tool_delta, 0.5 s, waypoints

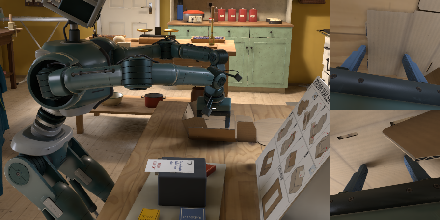R 171 483 1464, 5 94 34, -99 0 15, 80. L 204 484 1735, -4 100 -5, -27 -6 -96, 80. Base. Camera 500, 0 27 96, 100 -1 0

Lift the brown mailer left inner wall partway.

R504500511500501500501 L500509497500514502500 B500500500
